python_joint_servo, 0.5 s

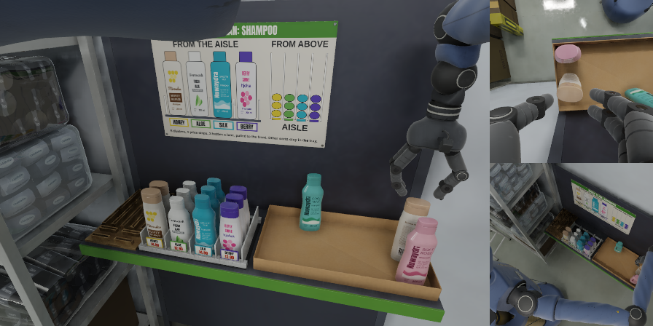R joints 101 65 -116 83 -75 6 25, 747 -671 226, 0 1 -100, 12 99 1, 57, tips 0 -41 176, 15 39 178, -15 39 178. Torso joints 914. Base. Camera 59 -416 605, 87 23 -45, 24 -97 -2
arm.servo_j([1.768, 1.142, -2.022, 1.450, -1.309, 0.112, 0.430])
arm.gripper.move(0.057)
arm.move_thumb(0.000, -0.041, 0.176)
arm.move_index(0.015, 0.039, 0.178)
arm.move_middle(-0.015, 0.039, 0.178)
torso.move(0.914)
base.move(0.000, 0.000, 0.000)

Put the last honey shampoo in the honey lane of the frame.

arm.servo_j([1.714, 1.135, -2.019, 1.425, -1.271, 0.102, 0.464])
arm.gripper.move(0.060)
arm.move_thumb(0.000, -0.042, 0.176)
arm.move_index(0.015, 0.040, 0.178)
arm.move_middle(-0.015, 0.041, 0.178)
